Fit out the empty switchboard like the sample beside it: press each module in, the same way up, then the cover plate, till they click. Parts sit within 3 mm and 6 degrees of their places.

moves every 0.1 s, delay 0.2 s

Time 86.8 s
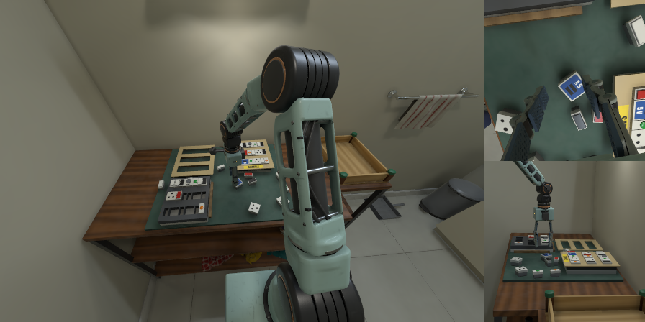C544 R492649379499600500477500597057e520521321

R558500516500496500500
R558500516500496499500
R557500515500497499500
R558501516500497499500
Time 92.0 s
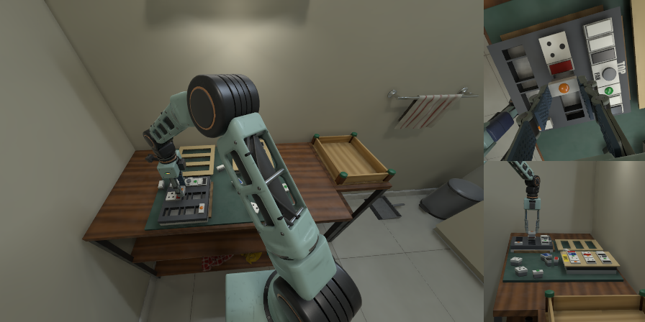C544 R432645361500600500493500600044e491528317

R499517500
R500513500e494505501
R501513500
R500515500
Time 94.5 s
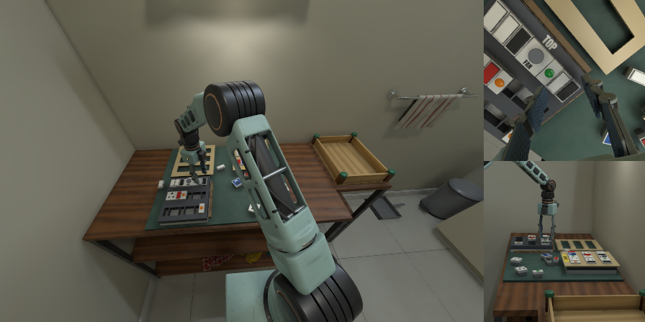C544 R450649385500600500546500589057e495534325

R533506543500530499500
R524514531501518499500
R513515517501507500500
R504507507501502500500
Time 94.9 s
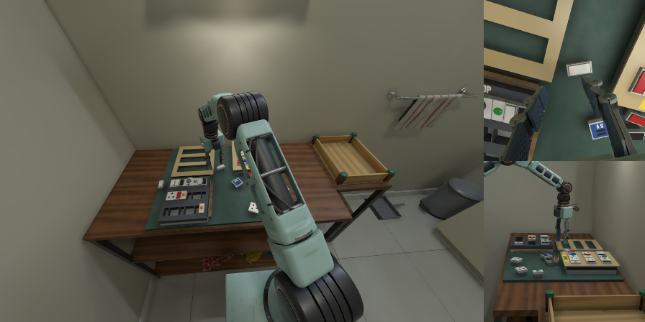C544 R466650406500600499584500554057e499543334

R500501502
R499500499
hold
R500503500
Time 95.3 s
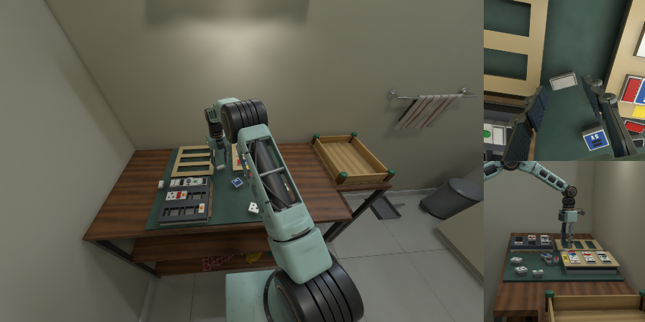C544 R470654410500600500588500548057e499548337

R500509499500499500500
R500514499
R500514499
R500511500
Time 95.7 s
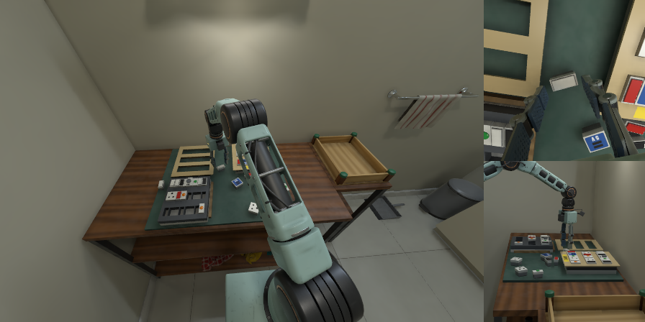C544 R470655410500600500587500548057e499548337

R500507500
R500503500500499500476
R500500500
R500499500500500500500
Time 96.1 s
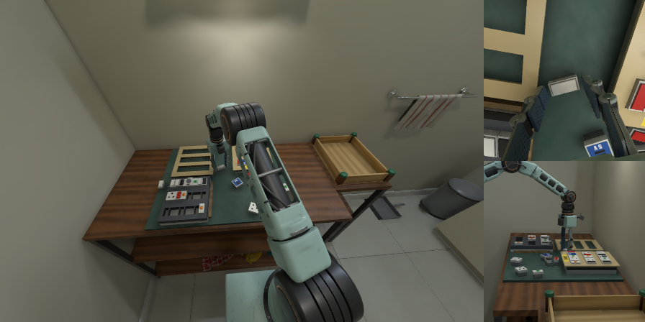C544 R470660410500600500587500549057e499550338

hold
R500500500
hold
R500491500
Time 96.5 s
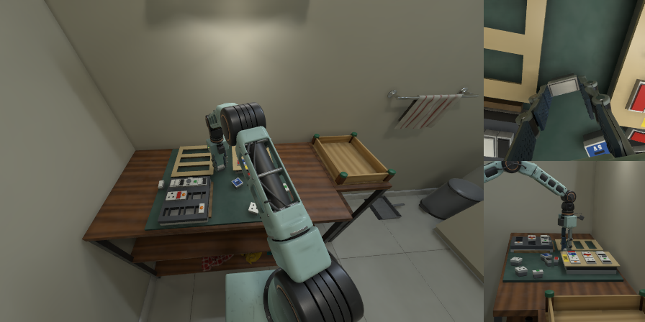C544 R470660410500600500587500549044e499550338

R500475500
R494463491500495500500
R484461477500487500500
R475470462500477500500
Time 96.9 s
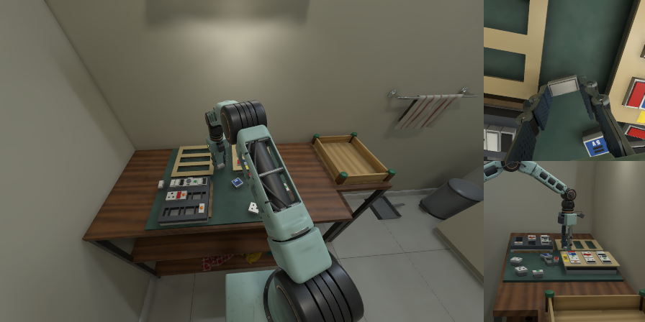C544 R470655410500600500587500549044e499548336

R469485452499468500500
R465496447499462499500
R464500447499461499500
R464500446499461500500
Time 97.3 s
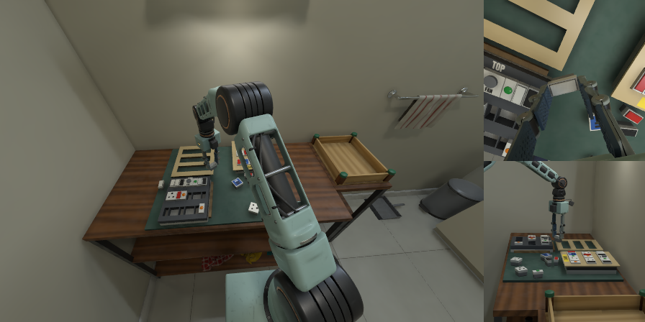C544 R460643395500600501567500574044e499534327

R465500447499461501500
R470502453499468500500
R476505463499479500500
R485506477499489500500
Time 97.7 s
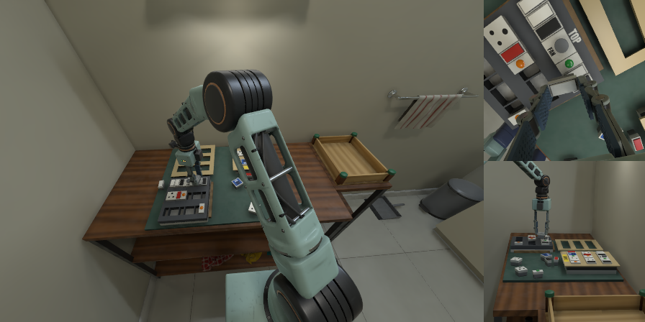C544 R445643372500600501513499599044e496527319

R494503491
hold
hold
R500500500
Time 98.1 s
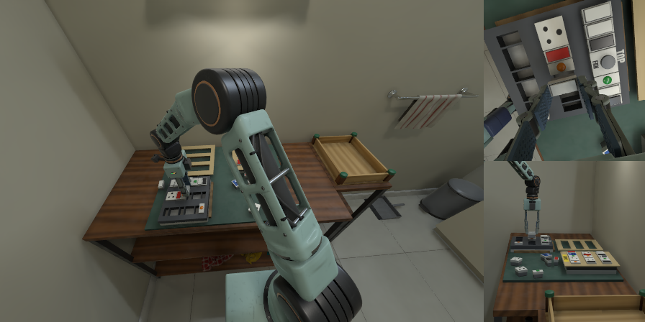C544 R437645361500600500492500600044e494526316

R500501500
R500507500
R501514500
R501516500
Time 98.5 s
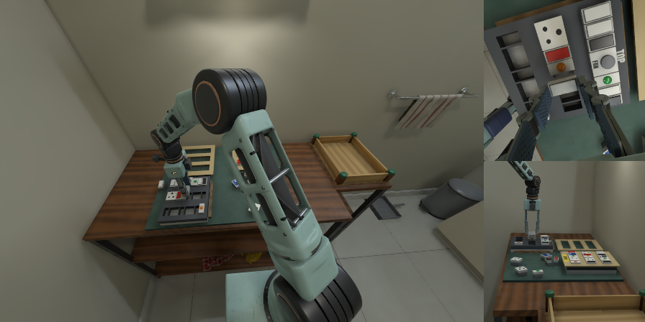C544 R437645361500600500493500600044e494526316

R500514501
R500514500
R499515500
R500519499
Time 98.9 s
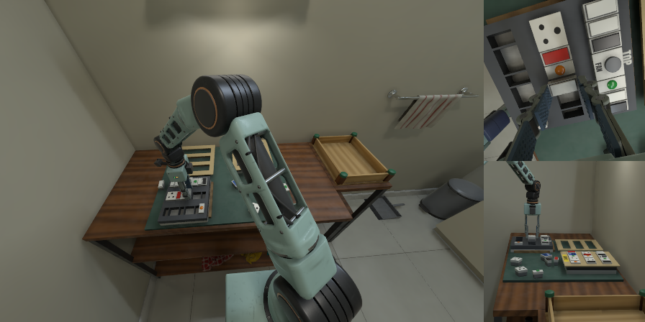C544 R438652361500600500493500600044e492529318

R500520499
R500513499500500500500
R500501500
R500500500
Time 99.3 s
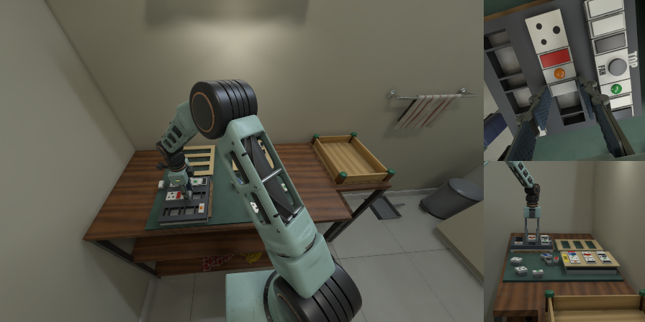C544 R437656362500600500493500600044e490532320

R500499500
hold
hold
R500499500500500500513
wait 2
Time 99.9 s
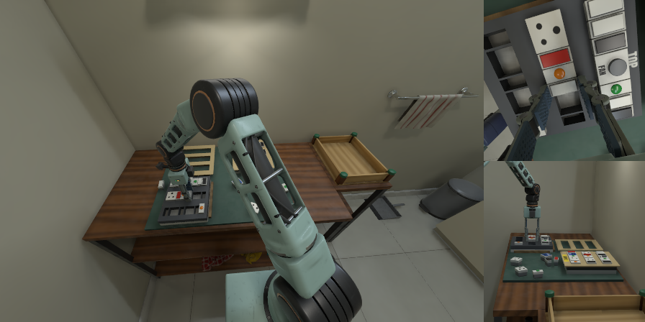C544 R438656361500600500493500600044e491531319

hold
R502495499
R507486498500501500500
R519482496500508500500
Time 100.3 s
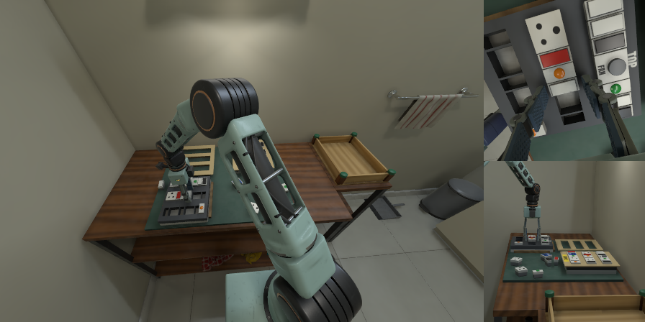C544 R438655361500600500493500600057e491531319

R534486494500520500500
R543493493500530500500
R546497492499535500500
R545500492499537500500
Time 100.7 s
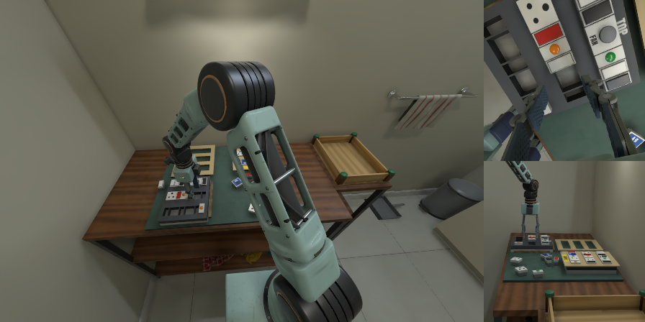C544 R448649359500600501513499599057e496524315

R544500492499538499500
R545500492500539499500
R545500492500538499500
R546500491499538499500
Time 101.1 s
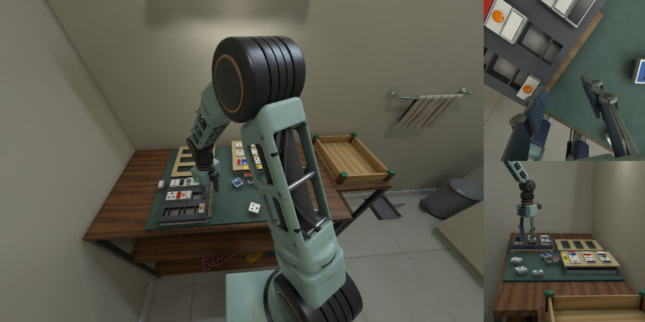C544 R468649355500600500564500577057e503516308

R545500492499537500500
R544500492500537500500
R545500492500538499500
R545500492500538499500
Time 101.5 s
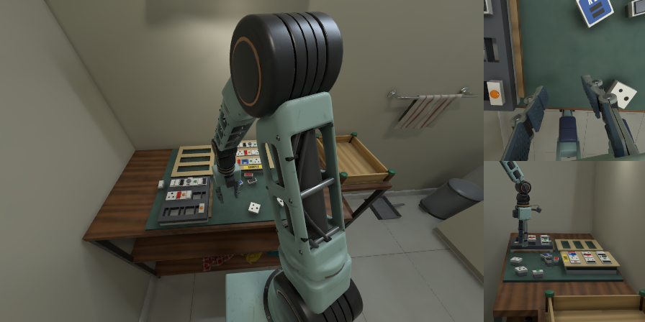C544 R487649352499600500596501529057e509511302

R546502492500537499500
R541508493500529499500
R529516494499516499500
R517516497499506499500
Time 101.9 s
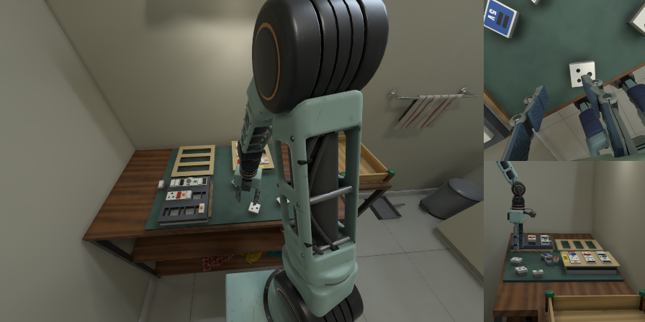C544 R507650348500600501597501474057e514508298

R506509499
hold
hold
hold
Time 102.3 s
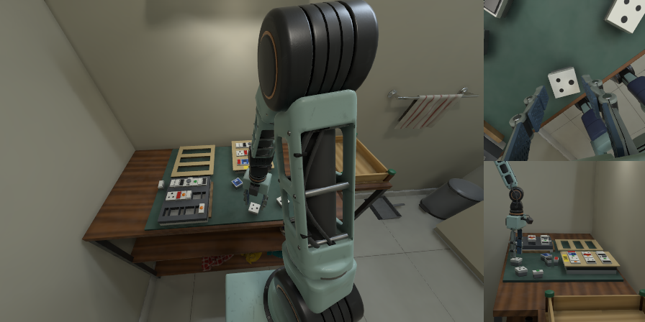C544 R513655347500600500594500465057e516510302

R500504500
R500508499500499500500
R500512499
R500512500
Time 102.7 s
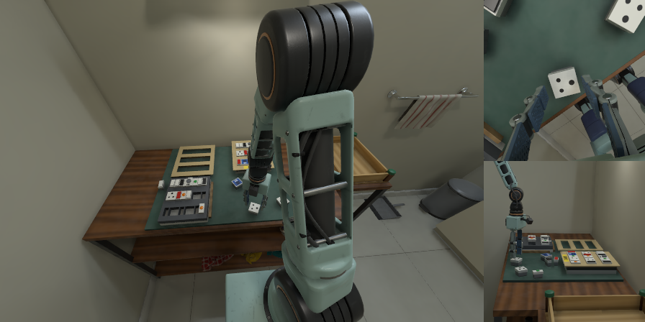C544 R513656347500600500594499465057e515510303

R500509500
R500504500501500501476
R500501500
R500500500500500500500
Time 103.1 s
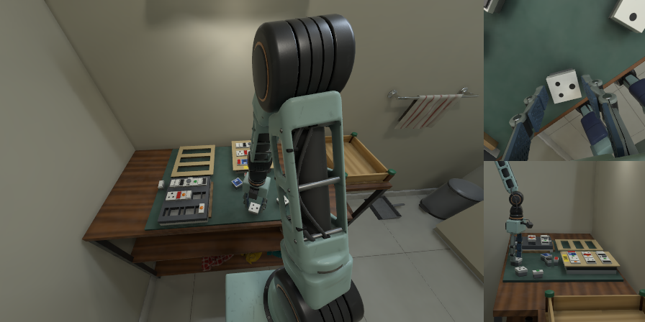C544 R513660347500600500594500466057e514512307

hold
hold
hold
R500498500
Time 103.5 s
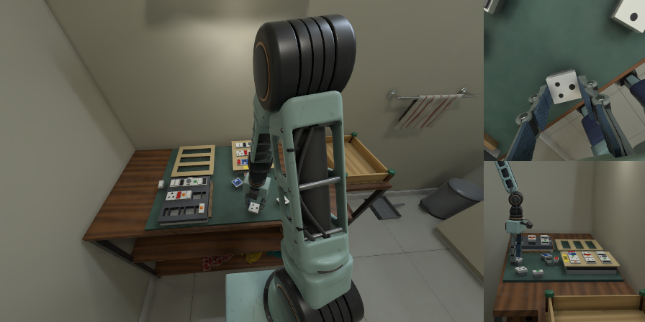C544 R513660347500600500594500466044e515512307

R500484500
R498469500500499500500
R486462503500492500500
R472464507500483500500
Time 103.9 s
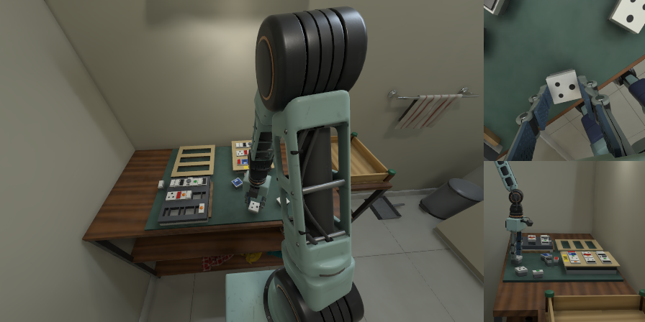C544 R513656347500600500594500466044e515511304

R462477509499473499500
R459491509499465500500
R459499509500462500500e486506509
R458500509500461501500
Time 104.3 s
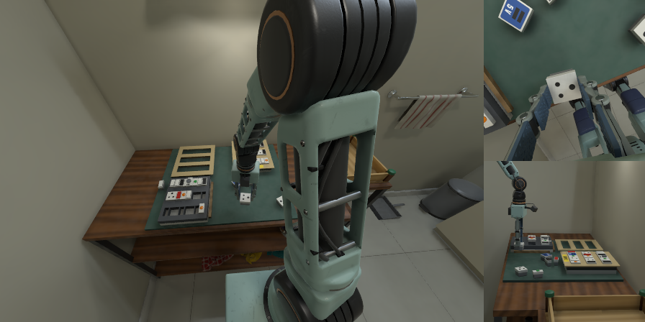C544 R501643350501600500600499496044e515506295

R458501508500461501500
R459501509500462501500
R459500509500462501500
R459500509500462501500
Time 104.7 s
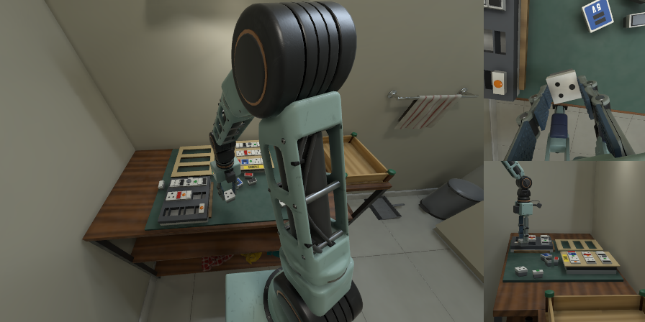C544 R483644353501600500585500553044e510510299

R458500509500462501500
R459500509500462501500
R458500509501462501500
R459501508501464501500
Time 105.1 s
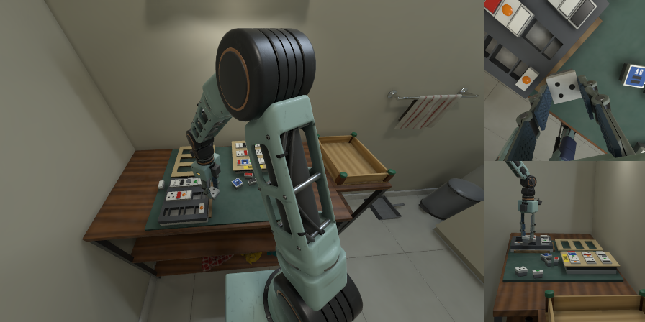C544 R465643357500600500542500591044e505514306

R463504507500473501500
R470506507500483501500
R482504504
R494501501500498500500
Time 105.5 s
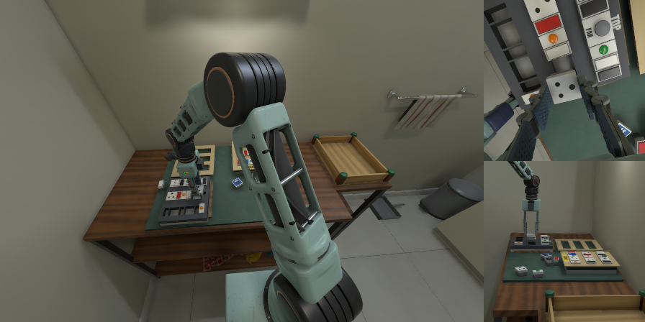C544 R448645361500600500497500600044e499521313

hold
hold
R501508500
R501515500
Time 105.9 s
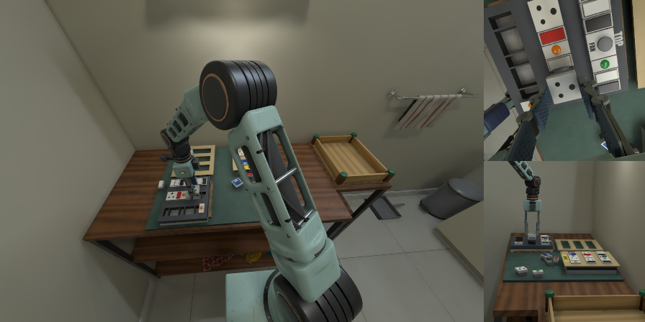C544 R445645362500600500493500600044e497524315

R500517501
R500514500
R500513500
R500515500
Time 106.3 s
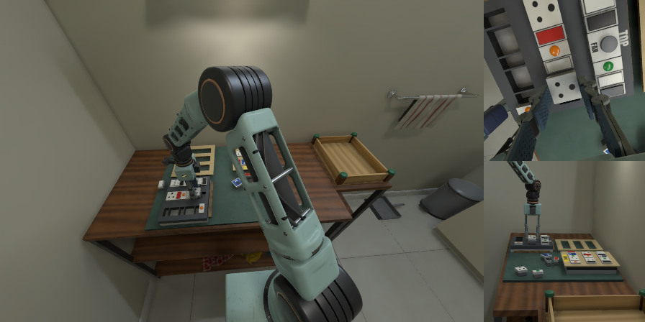C544 R445651362500600499493501600044e496526317

R500518500
R499517500
R500510500
R500504500
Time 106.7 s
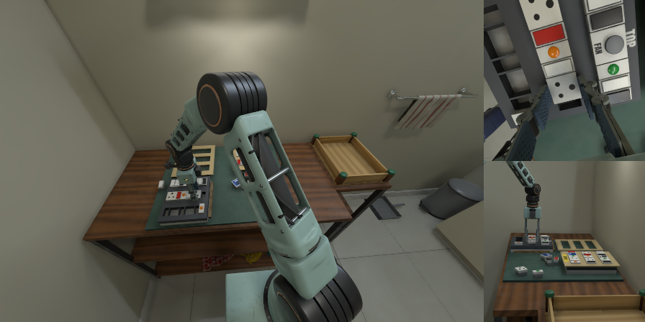C544 R445656363500600500493500600044e494528319

R500502500
hold
hold
R500500500
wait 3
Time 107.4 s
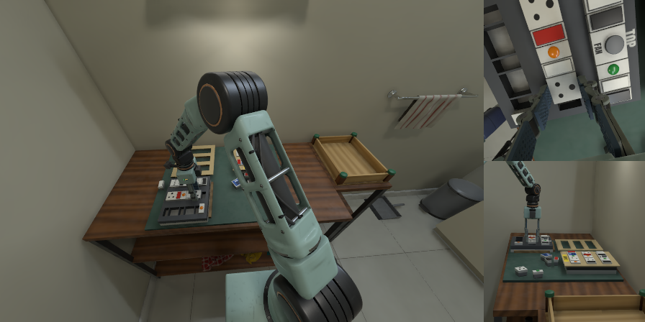C544 R445655362500600500493500600044e494528318

R500500500500500500513
hold
hold
hold
R501497501
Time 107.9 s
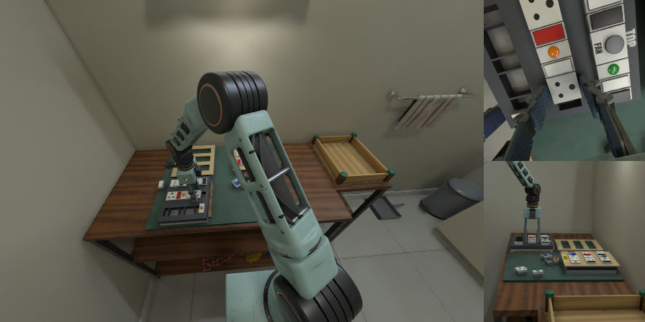C544 R445655362500600500493500600057e494528318

R506489502500501500500
R516484506501505500500
R533486512500515500500
R547492516500524500500
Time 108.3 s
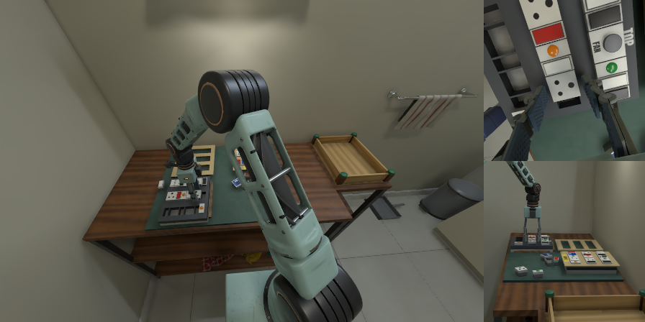C544 R446653362500600500493500600057e496527318

R555497519500530500500
R557499519500533500500
R557500520499535500500
R556500519499534499500
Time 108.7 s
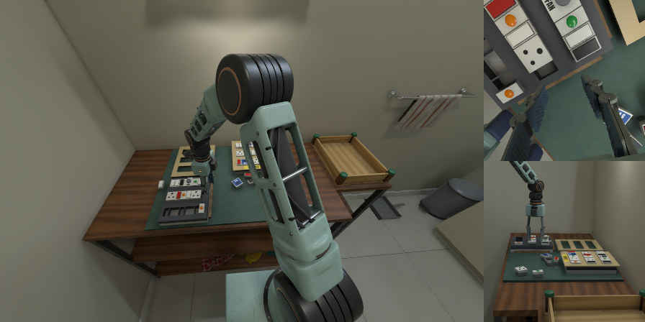C544 R464649368500600501525500597057e504521316

R556500519500534499500
R557500519500534499500
R557502519500533500500
R551506518500528500500
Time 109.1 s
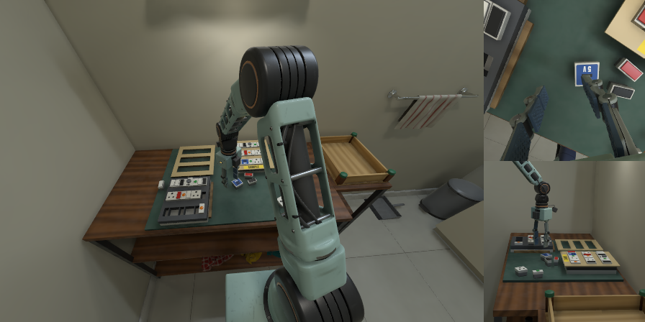C544 R489649377500600500570500571057e512520317

R536512513500517499500
R521514507500508499500
R508509503
hold
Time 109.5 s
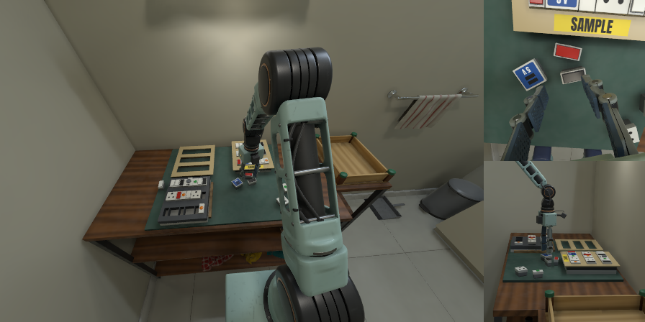C544 R510652384499600499593501538057e518522321

hold
hold
hold
R501506501
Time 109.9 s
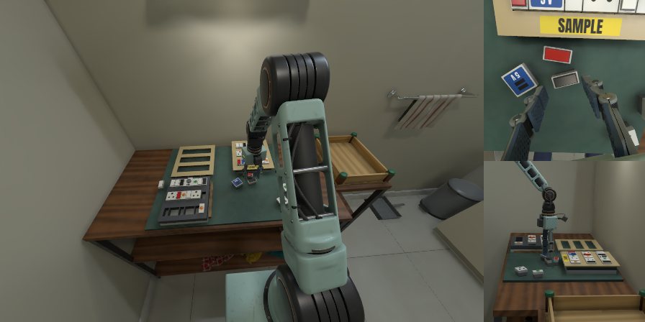C544 R512654385500600500593500536057e519523323

R502512502500501500500
R502515502
R501513500
R500509500
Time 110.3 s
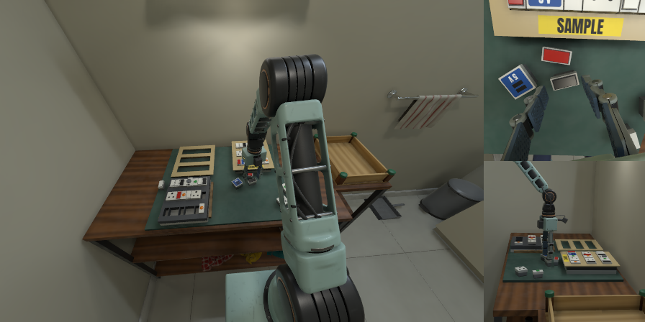C544 R513657385500600500594500535057e518524324

R499504500501500500476
hold
hold
hold
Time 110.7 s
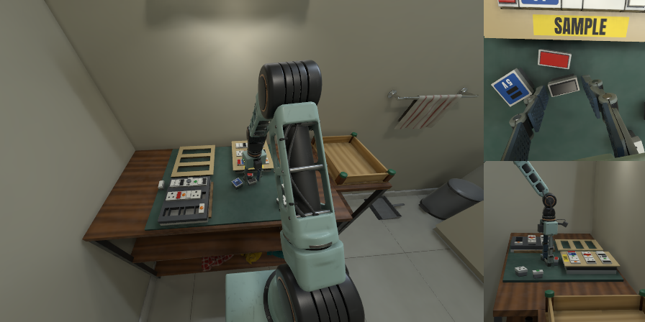C544 R513661385500600500594500535057e518526326

hold
hold
R500498500
R500486500
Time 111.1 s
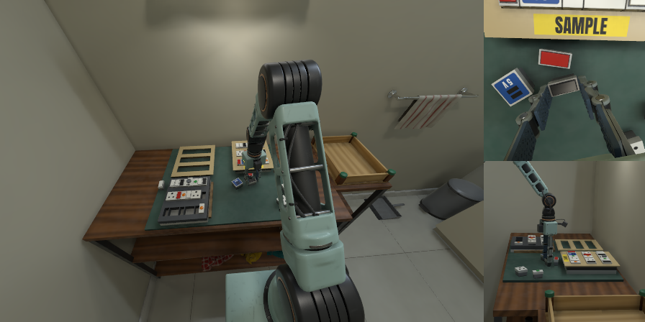C544 R513661385500600500594500535044e518526326

R498472499500499500500
R487462495500494500500
R473462490499487500500
R460475484499476499500
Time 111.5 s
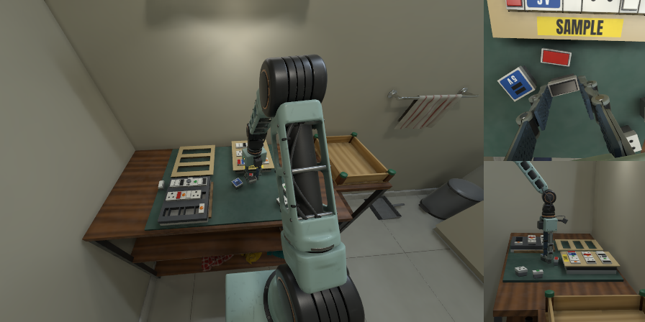C544 R513655385500600501594500535044e519523323

R451490481500468499500
R448498480500464500500
R447500479499463501500
R447501479499464501500
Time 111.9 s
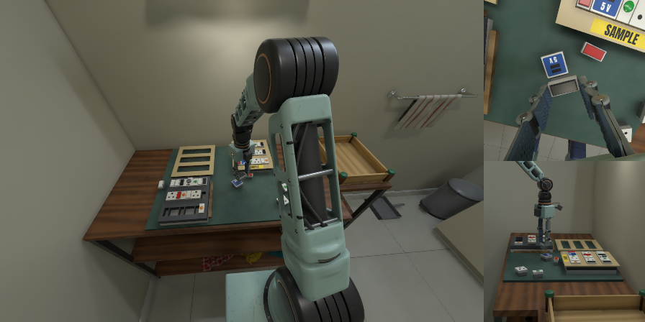C544 R497643379501600501577499564044e515517314

R448501480500464501500
R448501480500464501500
R450501480500466501500
R458503484500476500500
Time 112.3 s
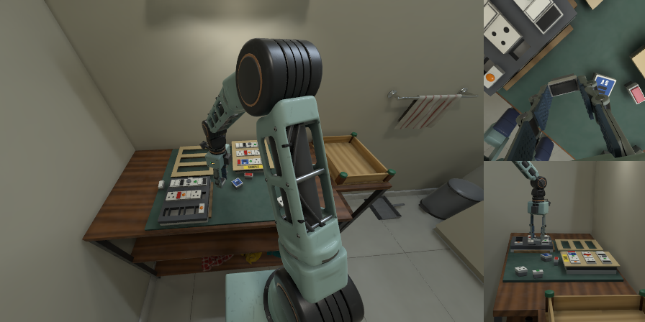C544 R473644370500600500531500595044e510518313

R470505488500487500500
R484504494
R495502498500499501500
R500500500
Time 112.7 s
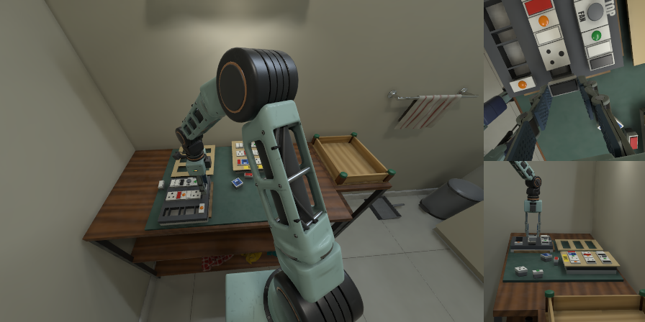C544 R456645363501600500494500600044e503520314

hold
R500501500
R500508500
R501515500
